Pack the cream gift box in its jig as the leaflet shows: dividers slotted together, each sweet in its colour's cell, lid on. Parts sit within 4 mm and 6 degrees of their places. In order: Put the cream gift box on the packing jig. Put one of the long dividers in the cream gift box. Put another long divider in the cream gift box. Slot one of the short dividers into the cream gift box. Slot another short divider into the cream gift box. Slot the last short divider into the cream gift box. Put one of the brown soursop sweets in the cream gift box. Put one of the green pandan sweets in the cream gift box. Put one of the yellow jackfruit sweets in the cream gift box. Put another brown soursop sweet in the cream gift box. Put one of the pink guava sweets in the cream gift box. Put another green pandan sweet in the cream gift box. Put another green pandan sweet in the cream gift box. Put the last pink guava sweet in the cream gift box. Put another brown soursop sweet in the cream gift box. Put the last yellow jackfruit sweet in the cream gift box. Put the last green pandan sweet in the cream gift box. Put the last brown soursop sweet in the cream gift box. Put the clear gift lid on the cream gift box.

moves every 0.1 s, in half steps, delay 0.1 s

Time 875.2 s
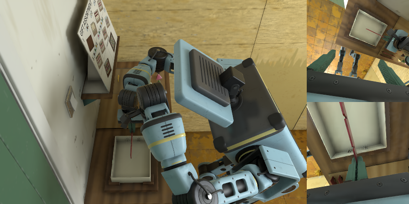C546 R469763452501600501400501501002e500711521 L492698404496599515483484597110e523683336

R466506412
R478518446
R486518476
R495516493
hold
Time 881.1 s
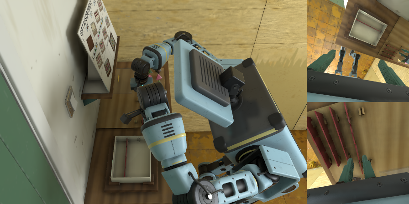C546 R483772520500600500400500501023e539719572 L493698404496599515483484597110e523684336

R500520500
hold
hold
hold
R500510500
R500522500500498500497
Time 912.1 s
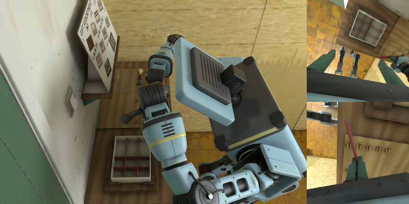C546 R497764487501600501412502452003e519717556 L492698404496599515483484597110e524683336

R434498393499420503500
R434498393498420501500
R432496394498424501500e444494396
R433496396496428502500e454490394
R437500400497436503500
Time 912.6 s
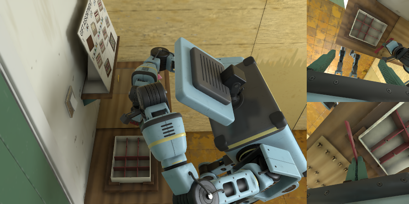C546 R479763459501600501467501406003e502717527 L492698404496599515483484597110e524683336

R444506413499450503500
R462516444498470501500
R480522473498488501500
R491518495
hold
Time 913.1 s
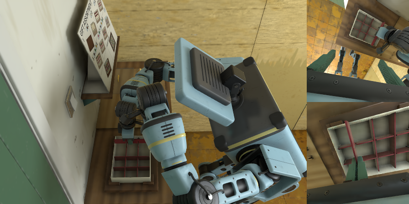C546 R469766442501600500499500400003e498719513 L492698404496599515483484597110e524683336

hold
R500500500
hold
R500502500
R502504499502500499500
R502506499
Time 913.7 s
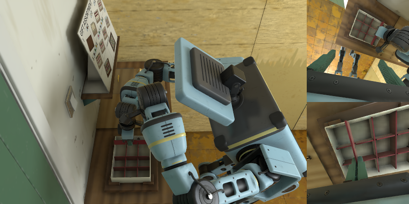C546 R469767443501600500498500400003e498719513 L493698404496599515483484597110e524683336

R499506498
R498508501
R500510500
R500510500
R500510500
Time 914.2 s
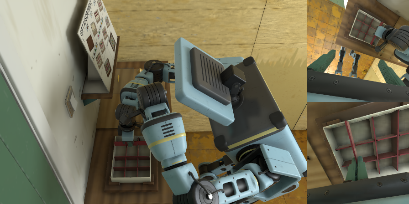C546 R469769442501600500498500400003e498720513 L492698404496599515483484597110e524683336

R500510500
R500510500
R500510500
R500510500
R500510500
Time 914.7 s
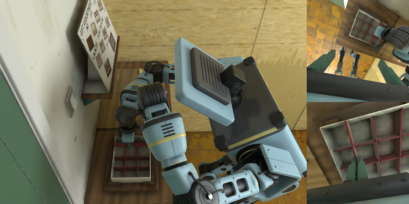C546 R469772442501600501498501400003e498721513 L492698404496599515483484597110e524683336

R500510500
R500512500
R500512500
R500510500
R500510500
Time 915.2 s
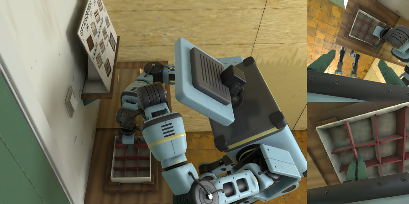C546 R469775442501600501498501400003e498723513 L492698404496599515483484597110e524683336

R500510500
R500510500
R500510500
R500510500
R500510500
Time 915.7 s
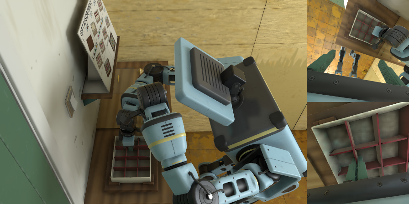C546 R469778442501600500498501400003e498725513 L492698404496599515483484597110e524683336

R500510500500500500512
hold
hold
hold
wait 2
R500490500e499488503
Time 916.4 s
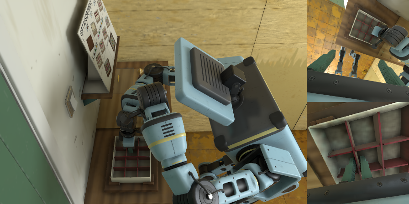C546 R469779442501600501498501400015e498725513 L492698404496599515483484597110e524683336

R500478500
R500458500
R500438506500504500500
R506432534503524501500
R510440567504546500504
